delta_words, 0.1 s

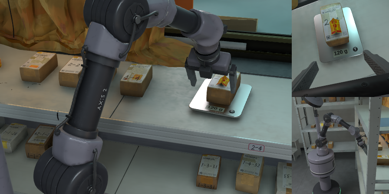R 187 634 1142, 20 87 46, 92 0 -40, 110. Camera 765, -1 51 86, 100 2 0

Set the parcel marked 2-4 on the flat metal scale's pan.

R left 5 up 5 near 10 tipnear 1
